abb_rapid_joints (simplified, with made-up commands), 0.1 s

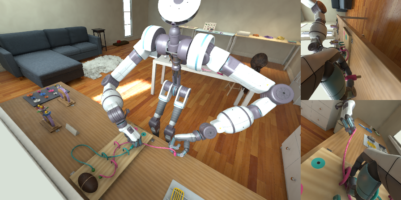R joints 59 30 -59 100 69 -66 -37, 585 46 28, 0 0 -100, 2 100 0, 0, tips 24 46 132, 28 71 135, 9 54 83. L joints 2 75 -25 124 16 -3 -32, 509 301 57, 82 0 -57, -1 100 -1, 3, tips 24 -40 133, 27 -72 136, 9 -55 82. Torso joints 500. Base. Camera 1014 422 813, -69 -43 -59, -57 82 5
T_ROB_R: MoveAbsJ [59.1,29.6,-59.1,100.4,69.2,-65.8,-36.6], v10, fine, tool0;
T_ROB_R: g_MoveTo 0.0;
T_ROB_R: Set_thumb [24.3,45.9,132.1];
T_ROB_R: Set_index [27.8,70.9,134.8];
T_ROB_R: Set_middle [8.8,54.3,82.5];
T_ROB_L: MoveAbsJ [1.6,74.8,-24.6,124.1,16.3,-2.6,-32.4], v10, fine, tool0;
T_ROB_L: g_MoveTo 3.0;
T_ROB_L: Set_thumb [23.9,-39.7,133.4];
T_ROB_L: Set_index [27.2,-71.6,135.8];
T_ROB_L: Set_middle [8.8,-54.7,81.7];
Set_torso [500.1];
Set_base [0.0,0.0,0.0];

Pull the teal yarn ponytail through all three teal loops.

T_ROB_R: MoveAbsJ [60.4,28.9,-58.6,98.7,70.3,-66.6,-37.5], v150, fine, tool0;
T_ROB_R: g_MoveTo 7.0;
T_ROB_R: Set_thumb [24.3,36.9,133.1];
T_ROB_R: Set_index [26.8,79.9,134.7];
T_ROB_R: Set_middle [8.8,54.3,87.5];
T_ROB_L: MoveAbsJ [1.8,74.8,-24.8,124.0,16.3,-2.6,-32.4], v10, fine, tool0;
T_ROB_L: g_MoveTo 0.0;
T_ROB_L: Set_thumb [25.0,-43.7,131.6];
T_ROB_L: Set_index [27.0,-68.2,134.3];
T_ROB_L: Set_middle [8.7,-54.6,81.8];
